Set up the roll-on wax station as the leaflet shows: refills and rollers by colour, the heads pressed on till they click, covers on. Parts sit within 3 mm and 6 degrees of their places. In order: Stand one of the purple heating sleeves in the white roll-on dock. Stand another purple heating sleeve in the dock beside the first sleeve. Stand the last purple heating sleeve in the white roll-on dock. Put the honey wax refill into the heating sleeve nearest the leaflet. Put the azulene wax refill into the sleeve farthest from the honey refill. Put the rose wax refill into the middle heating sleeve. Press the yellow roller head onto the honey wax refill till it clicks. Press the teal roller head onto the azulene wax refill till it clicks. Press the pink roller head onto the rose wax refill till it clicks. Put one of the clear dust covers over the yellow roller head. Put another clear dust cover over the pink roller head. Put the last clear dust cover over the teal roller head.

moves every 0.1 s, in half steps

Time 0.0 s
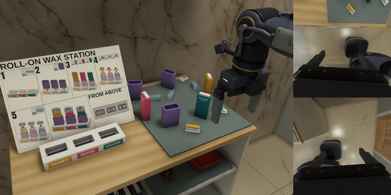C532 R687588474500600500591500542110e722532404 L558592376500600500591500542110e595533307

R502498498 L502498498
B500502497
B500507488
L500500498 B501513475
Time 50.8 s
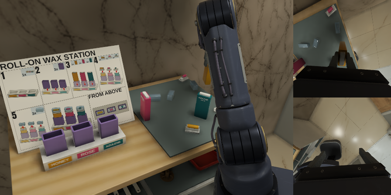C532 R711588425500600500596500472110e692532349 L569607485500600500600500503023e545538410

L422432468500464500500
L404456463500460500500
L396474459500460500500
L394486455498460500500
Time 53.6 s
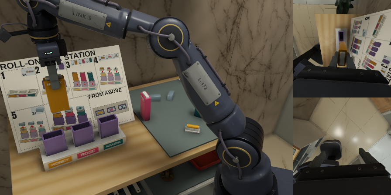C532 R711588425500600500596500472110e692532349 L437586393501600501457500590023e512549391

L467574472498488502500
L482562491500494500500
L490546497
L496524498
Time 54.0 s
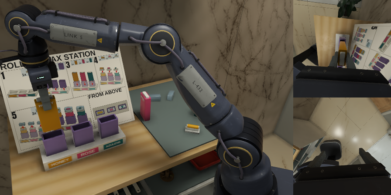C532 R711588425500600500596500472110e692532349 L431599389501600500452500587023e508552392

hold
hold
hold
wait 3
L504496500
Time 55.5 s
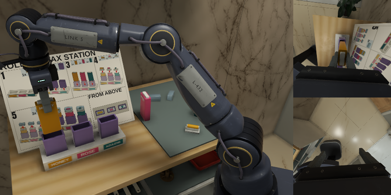C532 R711588425500600500596500472110e692532349 L431601389501600500452500588023e509552393

L502524494
L500522496
L502522498
L502522498
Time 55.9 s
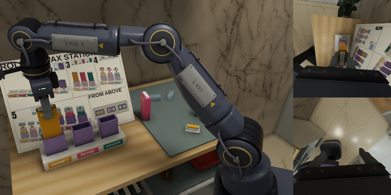C532 R711588425500600500596500472110e692532349 L431606389501600500452500588023e509552393

L502512498
L502502498
L502498498
hold
L502500498
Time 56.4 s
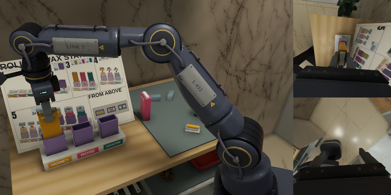C532 R711588425500600500596500472110e692532349 L431609389501600500452500588023e509552393

L502520498
L502540498
L502554498
L502554498
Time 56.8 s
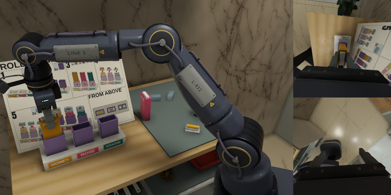C532 R711588425500600500596500472110e692532349 L431616389501600500452500588023e509552394

L502540498
L502524498500500502521
L502510498
hold
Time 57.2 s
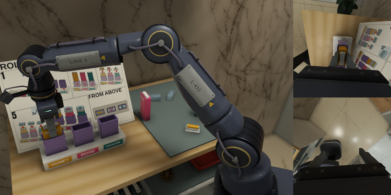C532 R711588425500600500596500472110e692532349 L431622389500600500452500588023e509553395

hold
hold
hold
L502494498
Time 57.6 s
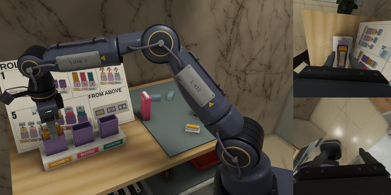C532 R711588425500600500596500472110e692532349 L431623389500600500452500588044e509553395

L504476500
L512456503
L539448516500502500500
L570452529500504500500
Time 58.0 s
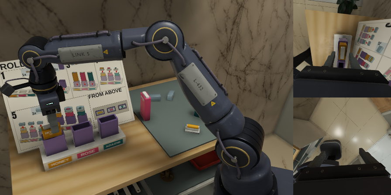C532 R711588425500600500596500472110e692532349 L435616391500600500452500588044e513549395

L590468540500512500500
L600486545500518498500
L602498545500524498500
L604500547500526500500
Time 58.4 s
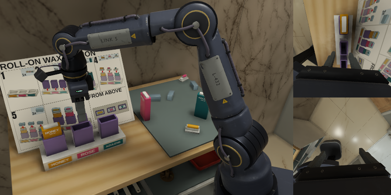C532 R711588425500600500596500472110e692532349 L452612398500600500460500592044e530536388

L604500547500528500500
L604500547500528498500
L602498545500526498500
L602498545500526498500
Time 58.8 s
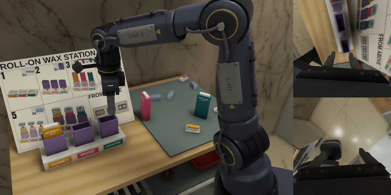C532 R711588425500600500596500472110e692532349 L476612409500600500482500598044e541529373

L604500547500528498500
L602500547500528500500e522498457
L600500545500526500500
L604500545500526498500
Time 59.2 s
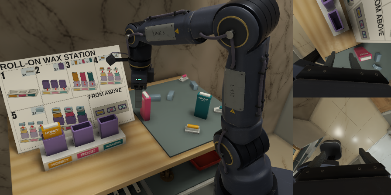C532 R711588425500600500596500472110e692532349 L498612419499600500502500600044e546529362

L602500545502526498500
L604500547502528498500
L602500547500528498500
L600500547500526498500
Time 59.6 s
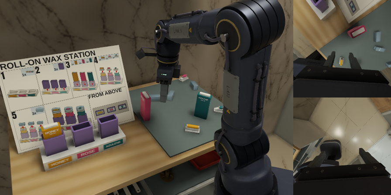C532 R711588425500600500596500472110e692532349 L520613429499600500522500598044e545529359

L602500547500526498500
L602500547500526498500
L602500547500526498500
L596502543502524500500
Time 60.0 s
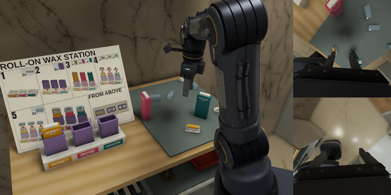C532 R711588425500600500596500472110e692532349 L542613439500600499540501592044e541530365

L584504538502516500500
L572506532502510498500
L549510522
L529514511
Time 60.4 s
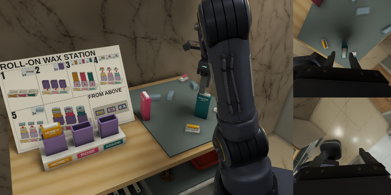C532 R711588425500600500596500472110e692532349 L557614446500600500548500588044e538531374

L514514503
L504510502
hold
hold
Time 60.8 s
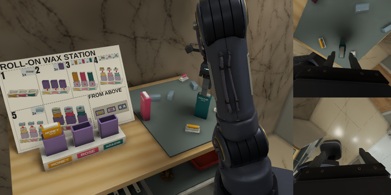C532 R711588425500600500596500472110e692532349 L559617447500600500548500588044e538531376

L500500498500500500500
hold
L500502498
L498514498
L496530500
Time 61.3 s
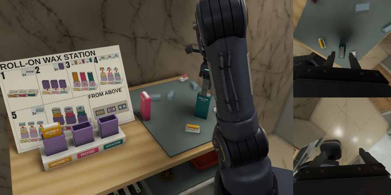C532 R711588425500600500596500472110e692532349 L559617447500600500548500588044e538531376

L496538500
L498536498
L500528496
L500518496
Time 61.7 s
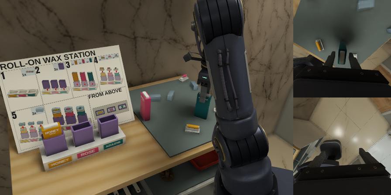C532 R711588425500600500596500472110e692532349 L558625447500600500548500588044e538531380

L500508498
hold
hold
L500500498500500500460
L500500498500500500460
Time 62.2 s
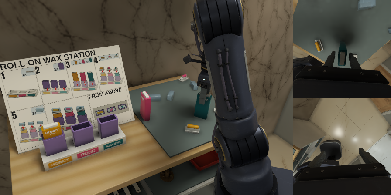C532 R711588425500600500596500472110e692532349 L558627447500600500548500588044e537531380

L498500498500500500460
hold
L500498498500500500470
hold
hold
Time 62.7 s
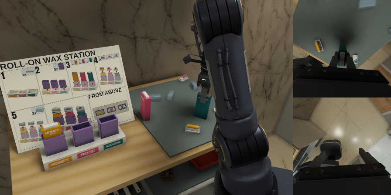C532 R711588425500600500596500472110e692532349 L558627447500600500548500588023e537531381

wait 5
L498500498
hold
hold
L496490498
L490480495
L471466485500496500500
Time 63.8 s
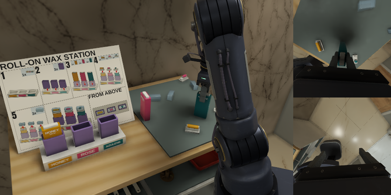C532 R711588425500600500596500472110e692532349 L558626447500600500548500588023e538531379

L449458477500492500500
L428458468500482500500
L414462462500472500500
L406466459500466500500
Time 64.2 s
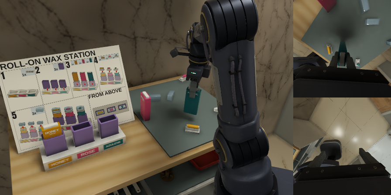C532 R711588425500600500596500472110e692532349 L543617441500600500536500593023e540530368

L404470457500464502500
L404472457500462502500
L406472459500464500500
L402472457500464500500
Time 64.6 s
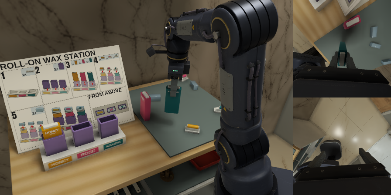C532 R711588425500600500596500472110e692532349 L523611432500600500511500599023e544529360

L400472457500462502500
L402472457498462502500
L404472457498464500500
L402474457500464500500
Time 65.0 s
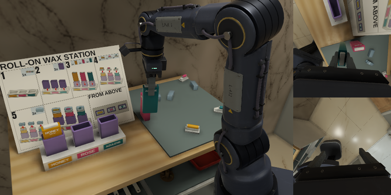C532 R711588425500600500596500472110e692532349 L503606424500600500484500599023e546529362

L402474457500462502500
L404474457500462502500
L408476459500466500500
L414480460500474500500
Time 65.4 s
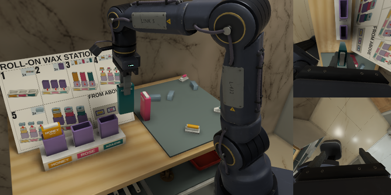C532 R711588425500600500596500472110e692532349 L485601416500600500461500592023e543529369

L428488468500484502500
L447498475
L465506484
L484506491
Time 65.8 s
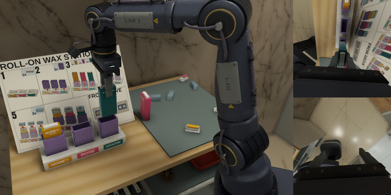C532 R711588425500600500596500472110e692532349 L470600410500600500452500588023e540530376

hold
hold
hold
hold
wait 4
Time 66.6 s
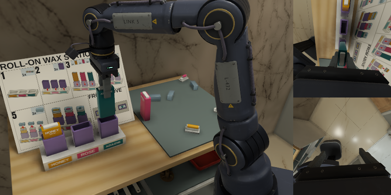C532 R711588425500600500596500472110e692532349 L470600410500600500452500588023e539530376

L502508498
L502518498
L502524498
L502524498
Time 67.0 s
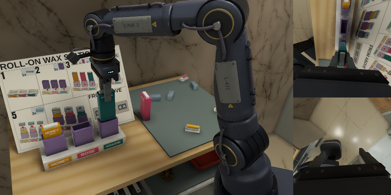C532 R711588425500600500596500472110e692532349 L470604410500600500452500588023e539530377

L502524498
L500522498
L500514498
hold
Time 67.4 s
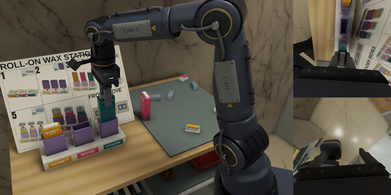C532 R711588425500600500596500472110e692532349 L470608410500600500452500588023e538531378

hold
hold
L502520498
L502542498
L500556498
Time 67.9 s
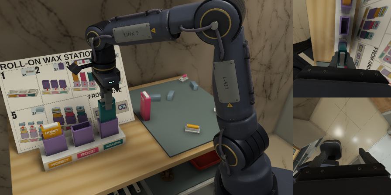C532 R711588425500600500596500472110e692532349 L470612410500600500452500588023e538531379

L500554498
L500542498
L500524498500500500521
L500510498
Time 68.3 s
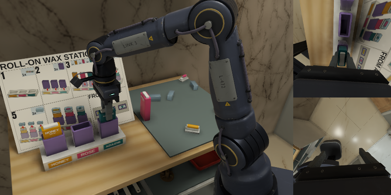C532 R711588425500600500596500472110e692532349 L470622410500600500452500588023e536532382

hold
hold
hold
hold
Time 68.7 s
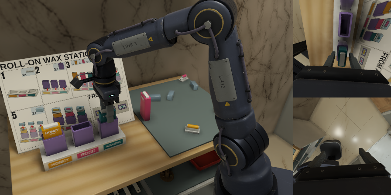C532 R711588425500600500596500472110e692532349 L470623410500600500452500588044e535532382

L502494498
L502476498
L502454500500502500500
L508442508500508500500
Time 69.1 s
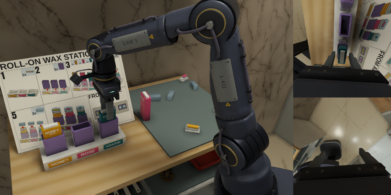C532 R711588425500600500596500472110e692532349 L470620410500600500452500588044e537532380

L517444517500516500500
L523460523500526500500
L523478521500534500500
L523490523500538500500
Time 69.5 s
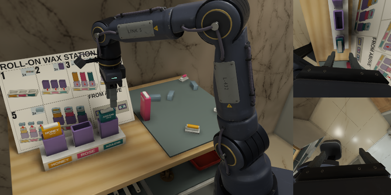C532 R711588425500600500596500472110e692532349 L473610414500600500465500594044e539530376

L521496521500540500500
L523500523500540498500
L523502523500540498500
L523502523500540500500
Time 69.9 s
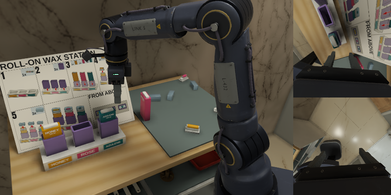C532 R711588425500600500596500472110e692532349 L479610420500600499496501600044e539530375

L523502521502540500500
L523502521502538500500
L523502521500538500500
L523502523500540500500
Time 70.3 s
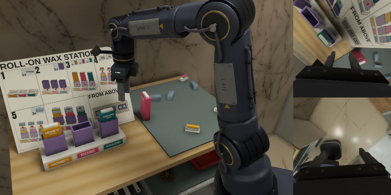C532 R711588425500600500596500472110e692532349 L483610425500600500525500597044e540530374

L523502523500540500500
L521502521500538500500
L523502523500540500500
L523504523500540500500
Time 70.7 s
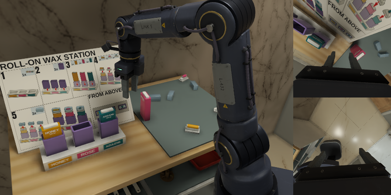C532 R711588425500600500596500472110e692532349 L488611430500600500552500586044e539530375

L523504523500540500500
L523502521500538500500
L523502523500540498500
L523504523500540498500
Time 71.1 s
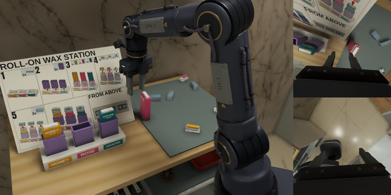C532 R711588425500600500596500472110e692532349 L493612434500600500572501570044e539530376

L523504523502538500500
L525506523502538500500
L527508525500538500500
L523514523500524500500
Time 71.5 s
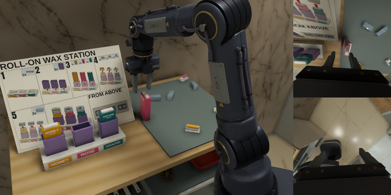C532 R711588425500600500596500472110e692532349 L498613439500600500588500547044e538531377

L517516519500510500500
L510514509
L504510502
hold
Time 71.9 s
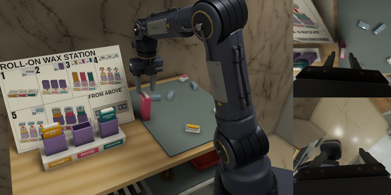C532 R711588425500600500596500472110e692532349 L501617443500600499592500539044e537531379

hold
hold
L504514496502502500500
L506530496502504500500
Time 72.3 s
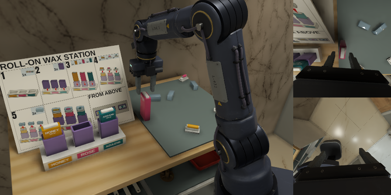C532 R711588425500600500596500472110e692532349 L501618443500600500592500539044e537531379

L504538498
L502536498
L502528498
L500518496
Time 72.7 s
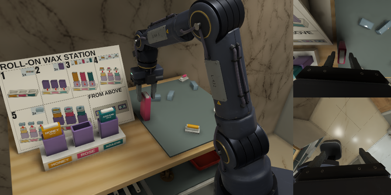C532 R711588425500600500596500472110e692532349 L502625443500600500593500538044e537532382

L500508498
hold
L502500498
L500500496500500500460
L500500498500500500460
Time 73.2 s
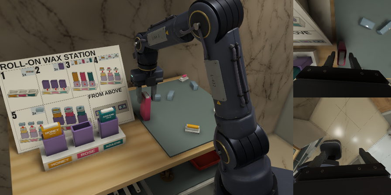C532 R711588425500600500596500472110e692532349 L502627443500600500592500538044e537532382

L500498498500500500460
hold
hold
L500500498500500500470
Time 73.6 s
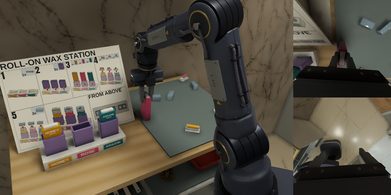C532 R711588425500600500596500472110e692532349 L502627443500600500593500538023e537532383

hold
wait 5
L500488498
L500474498
L500448498500494500500
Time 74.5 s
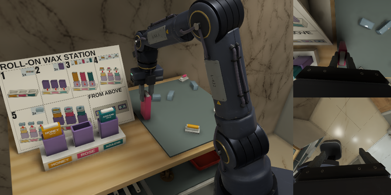C532 R711588425500600500596500472110e692532349 L502625443500600500592500538023e537532382

L498426496500486500500
L496420492500474500500
L491430488500466500500
L485438487500464500500
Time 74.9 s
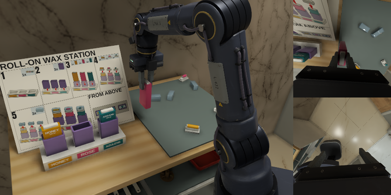C532 R711588425500600500596500472110e692532349 L501612442500600500587500550023e538531376

L479442481500462500500
L475450475500462500500
L468454470500462500500
L462460466500462500500
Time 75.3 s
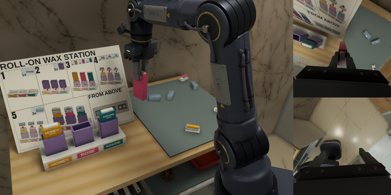C532 R711588425500600500596500472110e692532349 L495599437500600500567500574023e539530373

L458468462500464500500
L456474460500462502500
L456480458500462502500
L454484456500462500500
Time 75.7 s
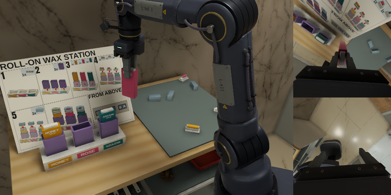C532 R711588425500600500596500472110e692532349 L488594431500600500547500588023e540530373

L454486458500462500500
L454488458500462500500
L454488458500462500500
L454488456500464500500
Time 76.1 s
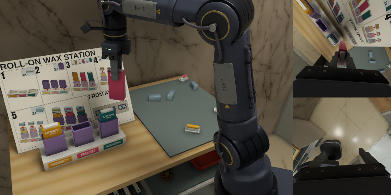C532 R711588425500600500596500472110e692532349 L476591421500600500518500598023e539530375

L452488456500462502500
L454488456500462502500
L454490458500462500500
L454492458500464500500
